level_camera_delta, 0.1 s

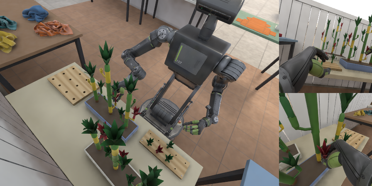R -59 714 484, -14 82 -56, -98 -6 17, 5, tips 15 35 124, 23 54 125, 6 56 125, -10 43 56, -22 42 51. L 405 797 370, -94 35 4, 24 56 79, 28, tips 14 -25 125, 24 -68 125, 6 -69 125, -10 -41 66, -21 -40 59. Base. Camera 872, 10 79 61, 99 -13 0

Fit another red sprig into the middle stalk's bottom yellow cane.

R501502501500500500495t500510497i499496498m499494498r500500500l501499501 L500500500500500500501t500500500i500500500m500499500r500500500l500500500 B500500500
